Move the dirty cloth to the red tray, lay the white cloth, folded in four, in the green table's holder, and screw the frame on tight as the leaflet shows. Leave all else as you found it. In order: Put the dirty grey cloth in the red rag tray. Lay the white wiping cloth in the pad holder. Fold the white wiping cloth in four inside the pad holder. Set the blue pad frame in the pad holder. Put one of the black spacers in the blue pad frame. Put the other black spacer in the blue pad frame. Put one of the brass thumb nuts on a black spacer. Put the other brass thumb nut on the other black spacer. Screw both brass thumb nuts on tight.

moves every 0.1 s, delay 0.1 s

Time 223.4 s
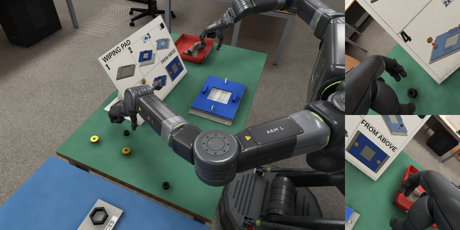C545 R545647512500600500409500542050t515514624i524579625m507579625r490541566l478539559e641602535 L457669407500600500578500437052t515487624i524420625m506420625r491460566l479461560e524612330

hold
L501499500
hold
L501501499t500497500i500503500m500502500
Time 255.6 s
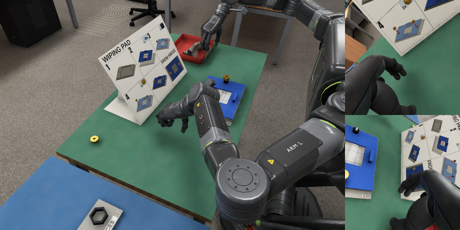C545 R546647512500600500426500433050t515514624i524579625m507579625r490541566l478539559e639606535 L499663397500600500587500451060t515491624i524416625m506415626r490460566l478461560e532609309

R500499499500483500500 L461499450500498500500e521495473
R500499500500483500500 L456499462500498500500
R500499500500483500500 L449498477500498501500
R501500500500484500500 L445499500500498501500
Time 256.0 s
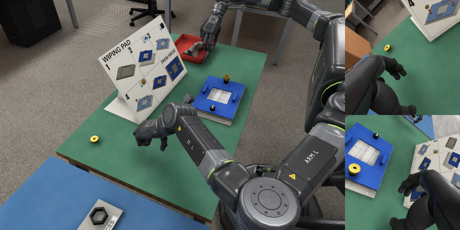C545 R545647512499600500446500416050t515514624i524579625m507579625r490541566l478539559e633606534 L480663378501600500589499454060t515491624i524416625m506415626r490460566l478461560e541607298

R501499500500484500500e485498497 L444499520500498501500
R501499501500484500500 L445499530
R501498501500484500500 L445498532500498501500e470501556
R501498499500486500500 L448498531
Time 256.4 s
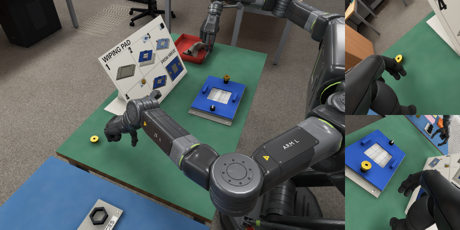C545 R545647513499600500468500405050t515514624i524579625m507579625r490541566l478539559e627607533 L456664386501600500590499456060t515491624i524416625m506415626r490460566l478461560e530609312

R502498499500488500500 L451498529500498501500
R502499499500491499500 L459502523
R501499500500494499500 L468505516
R501499499500495500500 L472508511500499501500
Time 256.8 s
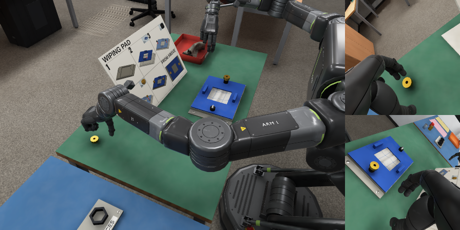C545 R545647512500600499483499401050t515514624i524579625m507579625r490541566l478539559e622606531 L436664396501600500591499458060t515491624i524416625m506415626r490460566l478461560e522610337

R501499499501495500500 L478511506
R501499500501495500500 L486515500
R501499500500496500500 L493514497
L498507498
